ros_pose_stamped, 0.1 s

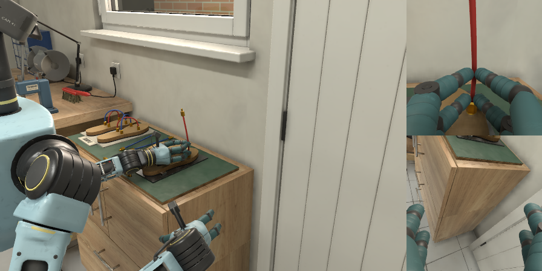R 336 -235 71, 56 68 -47, 83 -41 38, 112, tips 19 -66 131, 19 66 131, -19 66 131, -19 -66 131. L 639 151 78, 98 -18 0, -18 -98 3, 0, tips 19 8 132, 19 -8 132, -19 -11 134, -19 6 133. Base. Camera -99 -772 599, 62 69 -37, 74 -67 -1
right_pose: {position: {x: 0.3360, y: -0.2349, z: 0.0711}, orientation: {x: -0.674, y: -0.533, z: -0.500, w: 0.111}}
right_gripper: {position: 0.1117}
right_thumb: {thumb_x: 0.0186, thumb_y: -0.0659, thumb_z: 0.1311}
right_index: {index_x: 0.0186, index_y: 0.0657, index_z: 0.1312}
right_middle: {middle_x: -0.0186, middle_y: 0.0657, middle_z: 0.1312}
right_ring: {ring_x: -0.0186, ring_y: -0.0657, ring_z: 0.1312}
left_pose: {position: {x: 0.6393, y: 0.1513, z: 0.0779}, orientation: {x: 0.704, y: -0.054, z: 0.705, w: 0.076}}
left_gripper: {position: 0.0002}
left_thumb: {thumb_x: 0.0186, thumb_y: 0.0081, thumb_z: 0.1320}
left_index: {index_x: 0.0186, index_y: -0.0083, index_z: 0.1323}
left_middle: {middle_x: -0.0186, middle_y: -0.0114, middle_z: 0.1335}
left_ring: {ring_x: -0.0186, ring_y: 0.0063, ring_z: 0.1332}
base: {forward: 0.0000, left: 0.0000, turn_left: 0.000}

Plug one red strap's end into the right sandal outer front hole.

right_pose: {position: {x: 0.3375, y: -0.2349, z: 0.0708}, orientation: {x: -0.674, y: -0.533, z: -0.500, w: 0.112}}
left_pose: {position: {x: 0.6401, y: 0.1516, z: 0.0704}, orientation: {x: 0.710, y: -0.053, z: 0.698, w: 0.075}}
left_thumb: {thumb_x: 0.0186, thumb_y: -0.0307, thumb_z: 0.1002}
left_index: {index_x: 0.0186, index_y: 0.0429, index_z: 0.0776}
left_middle: {middle_x: -0.0186, middle_y: 0.0411, middle_z: 0.0777}
left_ring: {ring_x: -0.0186, ring_y: -0.0435, ring_z: 0.0763}
base: {forward: 0.0001, left: 0.0000, turn_left: 0.000}
